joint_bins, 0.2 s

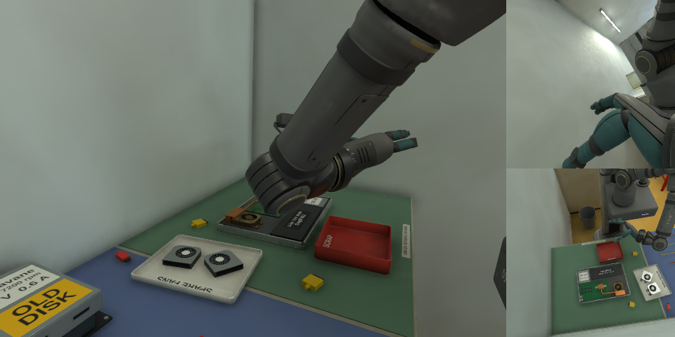R joints -42 52 -37 107 -39 99 -149, 356 -131 196, 5 -99 -12, -94 -9 32, 81, tips 13 -10 103, 18 89 104, 3 90 105. Torso joints 504. Base. Camera 313 401 284, 42 -87 -26, -90 -44 2

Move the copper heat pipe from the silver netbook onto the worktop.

128 129 128 128 128 128 129 255 128 128 128 128 128 128 128 128 128 128 128 128 128
